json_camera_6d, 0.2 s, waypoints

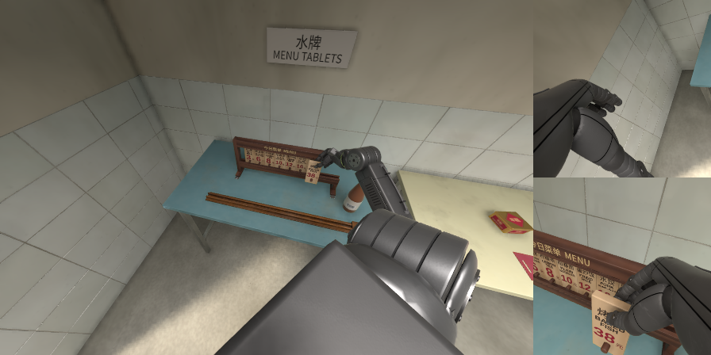R 200 -52 706, -54 46 70, 21 -74 64, 6, tips 13 30 105, 18 49 106, 4 48 105, -11 46 102, -23 44 92. L -434 40 136, 0 68 73, 62 57 -53, 81, tips 13 10 103, 18 -89 104, 3 -90 105, -11 -90 102, -24 -88 86. Base. Head -39 47. Camera 718, 0 -68 -73
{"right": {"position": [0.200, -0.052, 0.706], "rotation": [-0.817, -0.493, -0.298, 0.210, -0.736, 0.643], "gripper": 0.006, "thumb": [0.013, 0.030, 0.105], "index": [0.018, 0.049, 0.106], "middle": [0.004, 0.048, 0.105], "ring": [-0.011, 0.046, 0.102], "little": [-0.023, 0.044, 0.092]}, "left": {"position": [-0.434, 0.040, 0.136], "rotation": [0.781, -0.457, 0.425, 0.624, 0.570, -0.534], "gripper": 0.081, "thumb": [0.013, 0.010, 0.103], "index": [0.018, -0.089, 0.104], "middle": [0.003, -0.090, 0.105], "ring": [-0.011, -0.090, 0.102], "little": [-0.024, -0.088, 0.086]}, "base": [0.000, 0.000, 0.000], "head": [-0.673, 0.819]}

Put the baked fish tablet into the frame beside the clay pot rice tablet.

{"right": {"position": [0.266, -0.049, 0.711], "rotation": [-0.825, -0.473, -0.311, 0.192, -0.750, 0.632], "gripper": 0.000, "thumb": [0.013, 0.043, 0.101], "index": [0.017, 0.041, 0.103], "middle": [0.004, 0.047, 0.104], "ring": [-0.011, 0.044, 0.102], "little": [-0.023, 0.044, 0.092]}, "left": {"position": [-0.434, 0.040, 0.136], "rotation": [0.781, -0.456, 0.426, 0.624, 0.571, -0.533], "gripper": 0.081, "thumb": [0.013, 0.010, 0.103], "index": [0.018, -0.089, 0.104], "middle": [0.003, -0.090, 0.105], "ring": [-0.011, -0.090, 0.102], "little": [-0.024, -0.088, 0.086]}, "base": [0.000, 0.000, 0.000], "head": [-0.673, 0.819]}
